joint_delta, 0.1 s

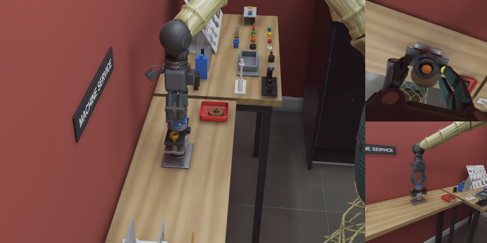R joints 140 17 42 100 -43 -64 53, 718 -30 168, 0 -1 -100, -4 -100 1, 75. Torso joints 496. Camera 585 1256 1002, 8 -83 -56, -100 -9 -1

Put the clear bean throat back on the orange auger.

R505500502497505493497500
